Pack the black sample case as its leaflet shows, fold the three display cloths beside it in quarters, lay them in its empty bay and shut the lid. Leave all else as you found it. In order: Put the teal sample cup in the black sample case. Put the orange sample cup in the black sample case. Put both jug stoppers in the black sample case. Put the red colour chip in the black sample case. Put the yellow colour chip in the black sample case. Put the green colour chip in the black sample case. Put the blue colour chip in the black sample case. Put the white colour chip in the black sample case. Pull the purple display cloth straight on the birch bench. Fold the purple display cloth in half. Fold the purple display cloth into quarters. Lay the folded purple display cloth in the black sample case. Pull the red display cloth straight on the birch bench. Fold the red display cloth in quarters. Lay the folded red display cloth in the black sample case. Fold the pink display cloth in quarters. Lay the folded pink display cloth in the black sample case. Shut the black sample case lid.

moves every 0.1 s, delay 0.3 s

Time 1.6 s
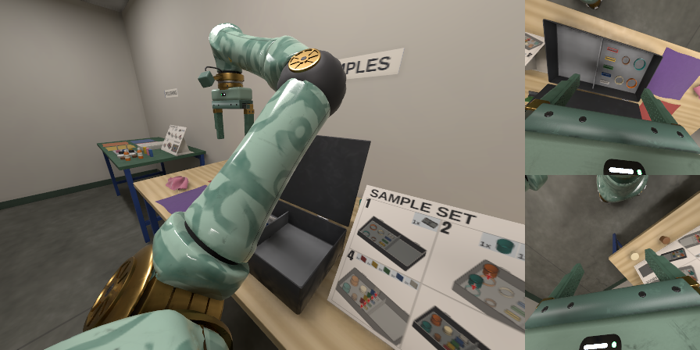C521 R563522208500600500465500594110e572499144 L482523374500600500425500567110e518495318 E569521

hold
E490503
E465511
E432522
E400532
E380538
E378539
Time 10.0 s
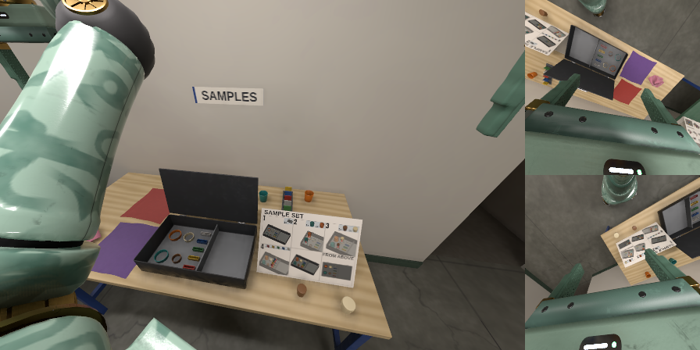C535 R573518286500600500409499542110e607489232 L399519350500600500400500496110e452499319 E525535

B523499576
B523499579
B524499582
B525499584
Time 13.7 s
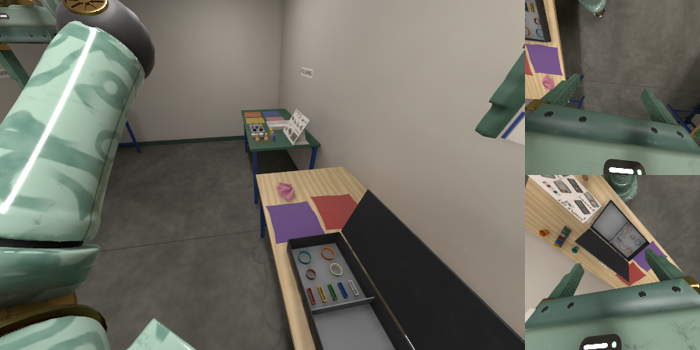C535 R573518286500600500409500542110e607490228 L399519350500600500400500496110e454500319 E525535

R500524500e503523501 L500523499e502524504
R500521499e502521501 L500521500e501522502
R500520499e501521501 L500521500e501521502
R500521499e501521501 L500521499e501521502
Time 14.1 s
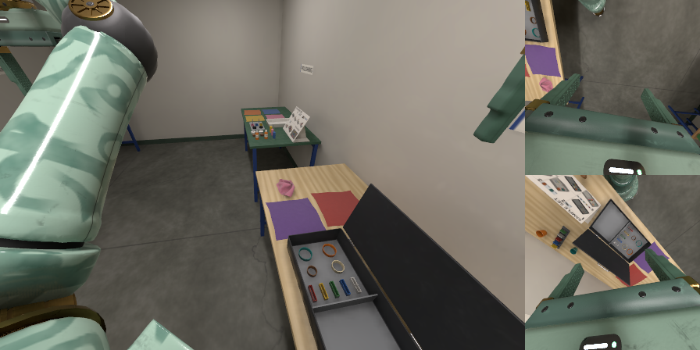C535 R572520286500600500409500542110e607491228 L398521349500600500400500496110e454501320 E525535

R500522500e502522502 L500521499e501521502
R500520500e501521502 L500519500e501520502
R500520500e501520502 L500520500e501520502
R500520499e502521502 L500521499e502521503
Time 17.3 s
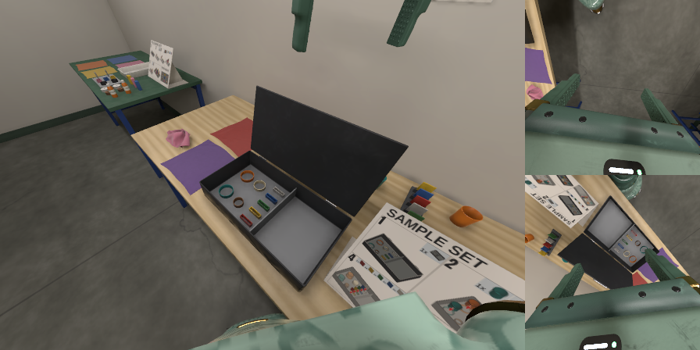C548 R525513311500600500402500480110e589485290 L348514257500600500422500437110e409494272 E488548

hold
R501500500500501500475
R503500501500503500500
R505501502500506501500
R507501502501508501500
R510502503501511501500
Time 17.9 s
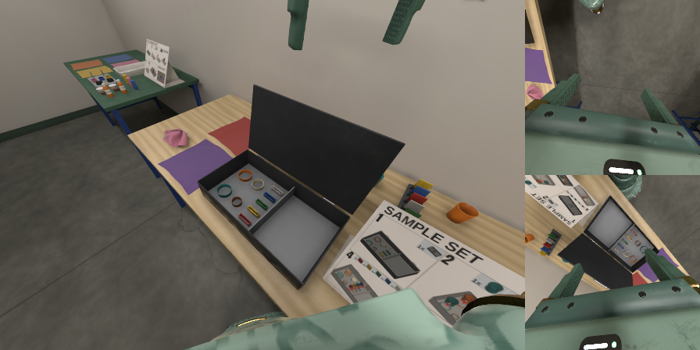C548 R525513311500600500402500481090e589485290 L348514257500600500423500437110e409494272 E488548

R512503504501514501500
R513503505501516501500
R514503506501517502500
R515503506501518502500
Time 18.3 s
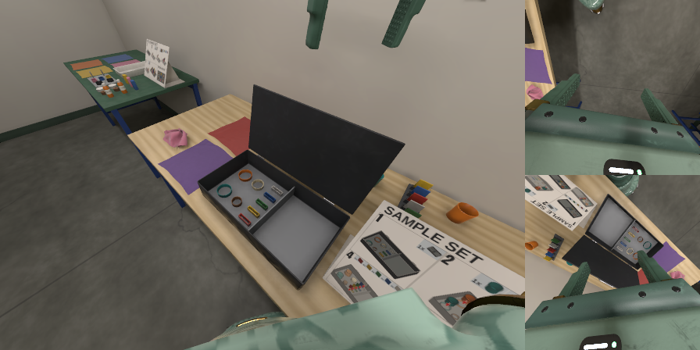C548 R529514312498600501400498495085e593487290 L348514257500600500423500437110e409494272 E488548

R515504505501518501500
R515503505502518501500
R515503506502518502500
R515503506501517502500
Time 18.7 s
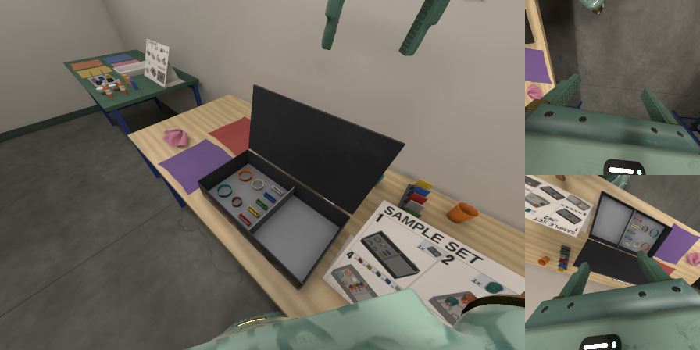C548 R535516315496600503402496521085e599490289 L348514257500600500423500437110e409494272 E488548

R515504506501517501500
R515504505501518501500
R514503505501518501500
R515503506502518502500
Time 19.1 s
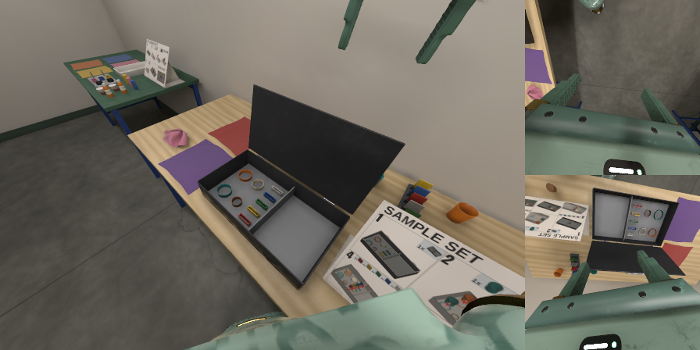C548 R541517318495600506411492546085e604493287 L348514257500600500423500437110e409494272 E488548

R515503506502518502500
R515503506501517501500
R515503506501517501500
R515503506502518501500
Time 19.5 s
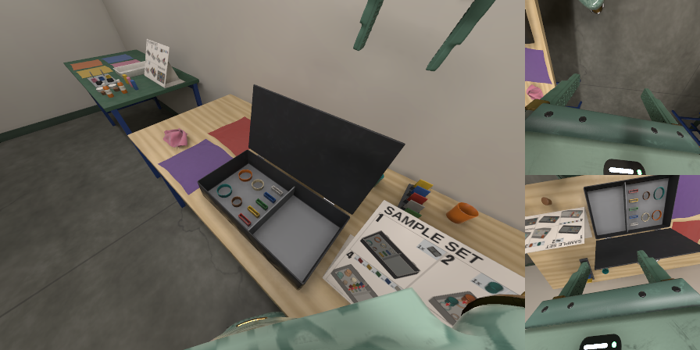C548 R548519320495599510427489568085e609496285 L348514257500600500423500437110e409494272 E488548

R515503505502518501500
R515503505501518502500
R516504506501518502500
R516504506501518501500
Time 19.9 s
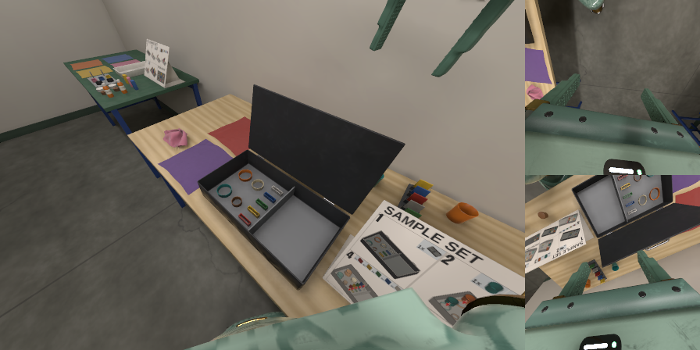C548 R554521323496599513448487584085e613499284 L348514257500600500423500437110e409494272 E488548

R516504506501517501500
R517505507502517502500
R518506508502518503500
R520508510502518503500
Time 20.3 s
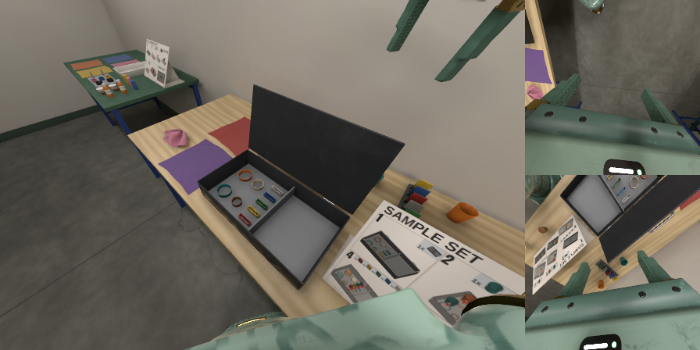C548 R561522326497599515473485595085e616502282 L348514257500600500423500437110e409494272 E488548

R522510511502517503500
R524511512502517503500
R525512513503517504500
R525512514503517504500
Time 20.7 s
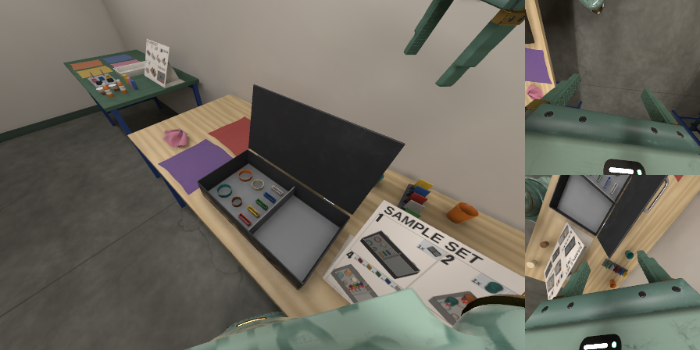C548 R569525330497598519500481598085e620507280 L348514257500600500423500437110e409494272 E488548

R526513514503517504500
R526513514503517504500
R526513514503517504500
R526512514503517504500
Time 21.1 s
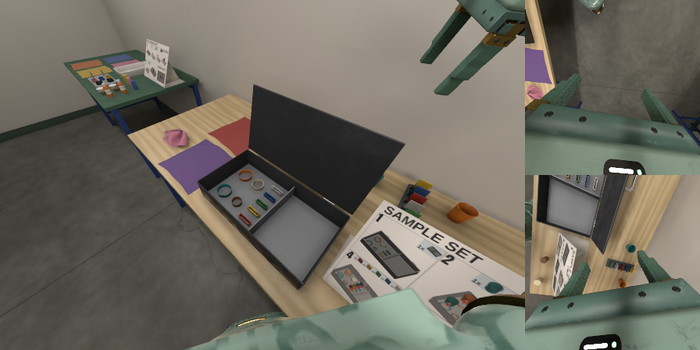C548 R580531336496597523526479594085e625515278 L348514257500600500423500437110e409494272 E488548

R526512514503517504500
R525513514503517504500
R526513514503517504500
R526513514503517504500
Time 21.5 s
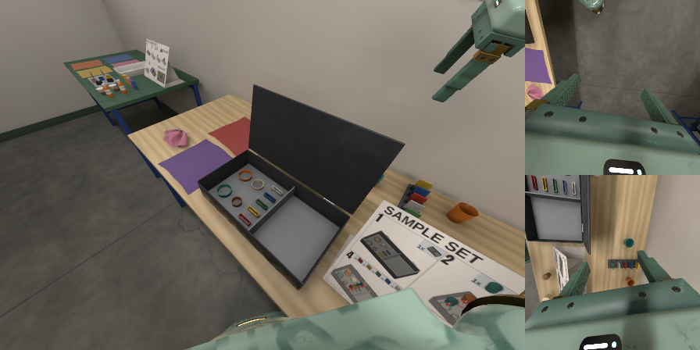C548 R591537342496596528551478583085e628521275 L348514257500600500423500437110e409494272 E488548

R526513514503517504500
R526513514503518504500
R526513514503518504500
R524516513503517504500
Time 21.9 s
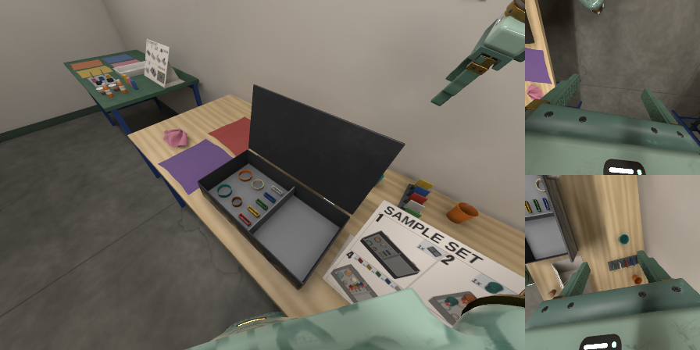C548 R602542348498595532572479567085e630526273 L348514257500600500423500437110e409494272 E488548

R521519513503516504500
R518524512503515504500
R514530511503514505500
R510537510503513505500
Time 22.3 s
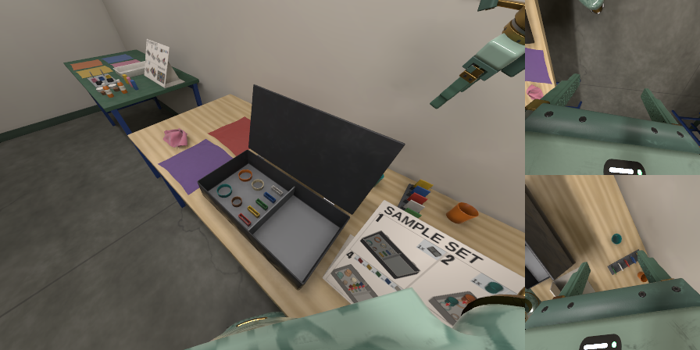C548 R613549354500593536588482545085e631530272 L348514257500600500423500437110e409494272 E488548

R506542509503512504500
R503546508504511504500
R502548508504511504500
R501549507504511505500
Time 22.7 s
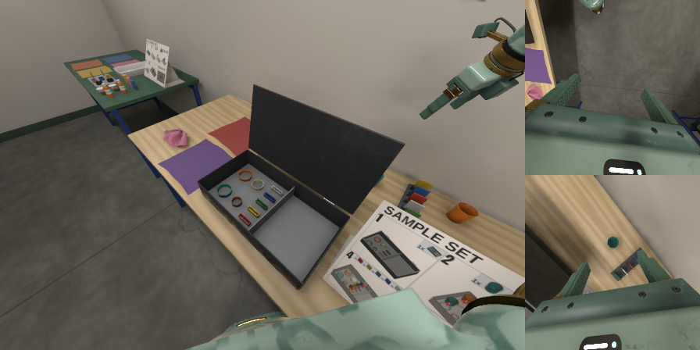C548 R619563359502592539596488525085e633534270 L348514257500600500423500437110e409494272 E488548

R501549507504510505500
R501546507503509504500
R500541506503509504500
R499534505503508504500
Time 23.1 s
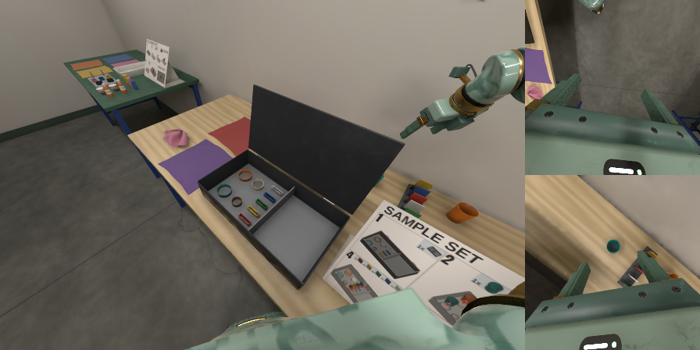C548 R620584363503590543600493507085e633538269 L348514257500600500423500437110e409494272 E488548

R500527503502506503500
R500518502
R500511501501502501500
R499505501
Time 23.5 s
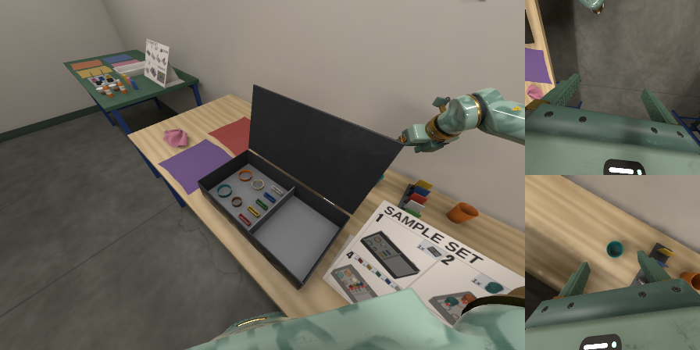C548 R620601366504589546600499494085e633540271 L348514257500600500423500437110e409494272 E488548

hold
hold
hold
hold
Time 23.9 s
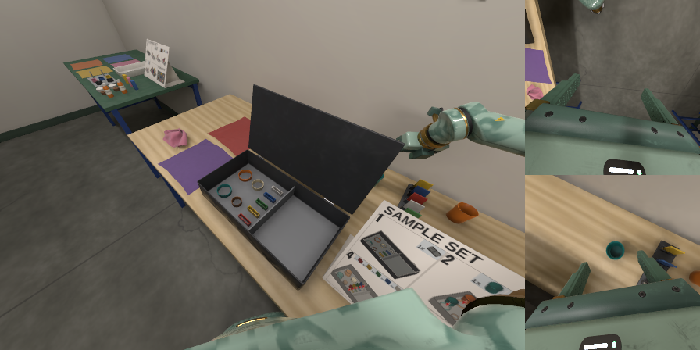C548 R620605367504588547600500491085e632540272 L348514257500600500423500437110e409494272 E488548

R500503501
R501508503
R501515506499500500500
R501521509
R501527512498500500500
R502531513498500500500
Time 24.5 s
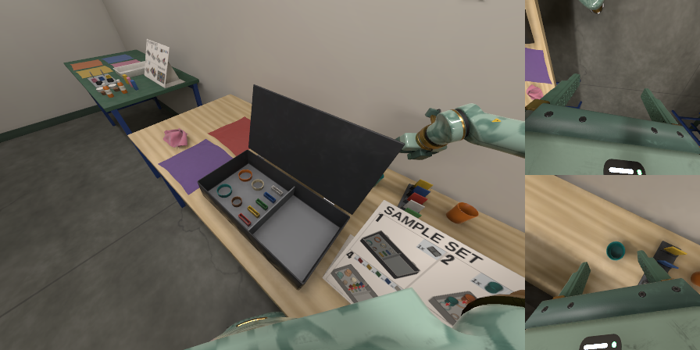C548 R621608368504588546600500491085e631541275 L348514257500600500423500437110e409494272 E488548

R501532512498500500500
R501531511
R501529508499500499500
R501528504
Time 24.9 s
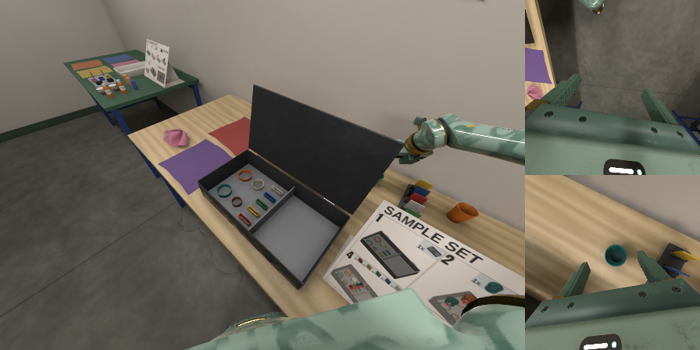C548 R621620373503590544600500491085e626544284 L348514257500600500423500437110e409494272 E488548

R501526502
R501525500
R500522500
R500519500
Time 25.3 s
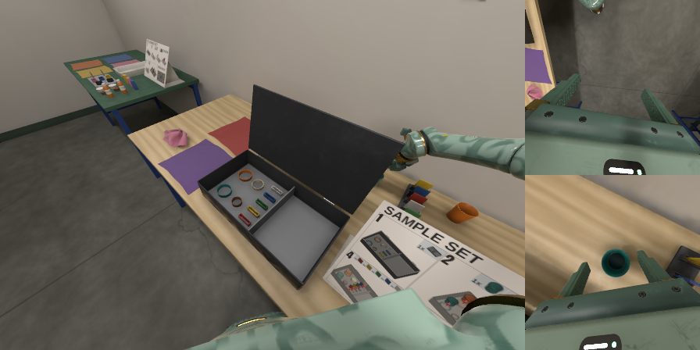C548 R621633376504591542600500491085e621549290 L348514257500600500423500437110e409494272 E488548

R500513500
R500508499
R500503499
hold
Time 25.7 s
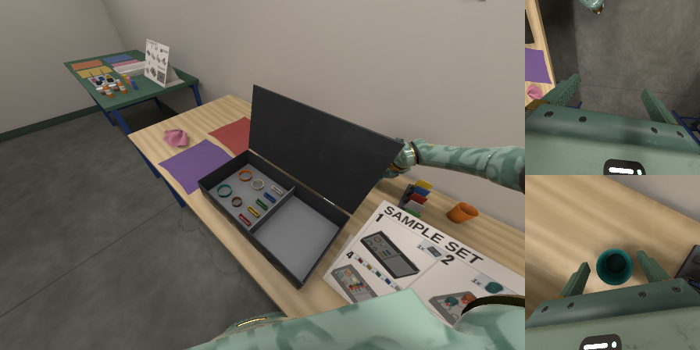C548 R622642377504591542600500491085e618554293 L348514257500600500423500437110e409494272 E488548

hold
hold
hold
R500499500500500500494
hold
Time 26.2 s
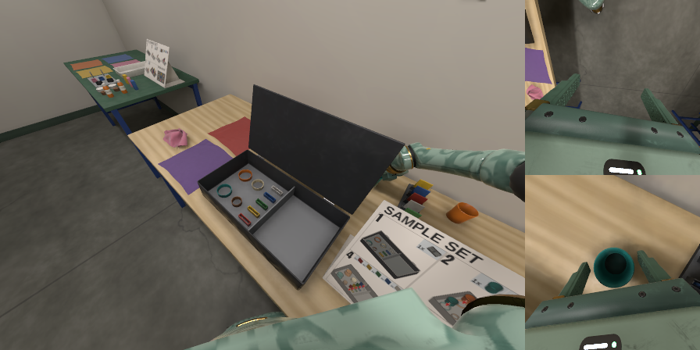C548 R622644376504590542600499491085e618554293 L348514257500600500423500437110e409494272 E488548

R500500500500500500494
hold
R500500499500500500494
hold
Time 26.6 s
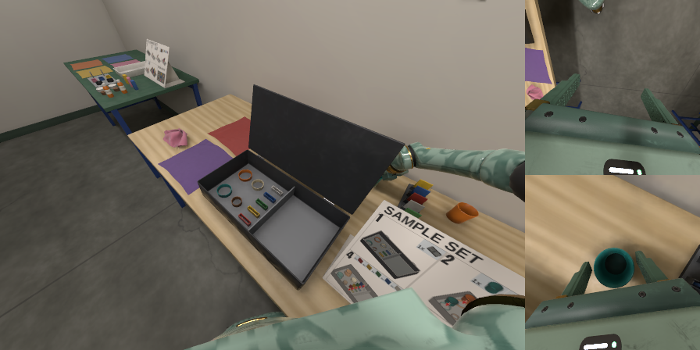C548 R622644377504590542600499491073e618554293 L348514257500600500423500437110e409494272 E488548

R500499500500500500494
R500499500
R500499500500500500494
hold
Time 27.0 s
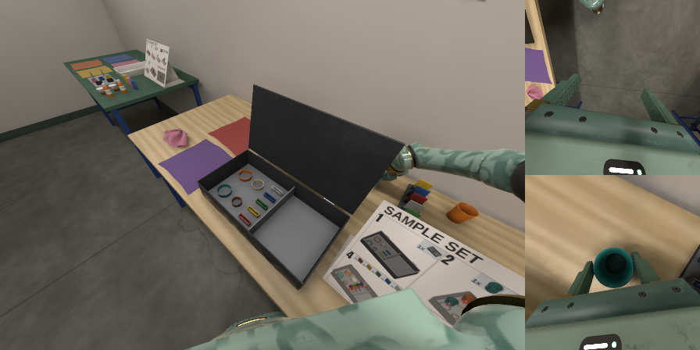C548 R622644377504591542600499491061e618554293 L348514257500600500423500437110e409494272 E488548

R500500499500500500494
R500500499
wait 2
R500496500
R500492500
